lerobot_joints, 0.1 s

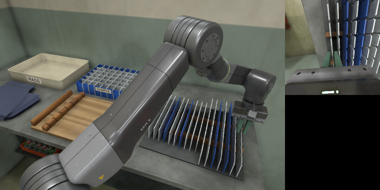R joints 33 63 50 0 67 -30, 592 -420 73, 0 0 -100, 4 100 0, 12. Torso joints 485. Base. Camera -76 -238 630, 78 29 -56, 35 -94 0
{"j1.pos": 32.7, "j2.pos": 62.9, "j3.pos": 50.2, "j4.pos": -0.2, "j5.pos": 66.8, "j6.pos": -30.2, "grip.pos": 11, "t1.pos": 484.7, "forward.pos": 0.0, "left.pos": 0.0, "turn_left.pos": 0.0}

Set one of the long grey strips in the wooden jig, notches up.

{"j1.pos": 32.6, "j2.pos": 63.7, "j3.pos": 50.4, "j4.pos": -0.2, "j5.pos": 65.5, "j6.pos": -30.2, "grip.pos": 11, "t1.pos": 484.7, "forward.pos": -0.1, "left.pos": 0.1, "turn_left.pos": 0.0}
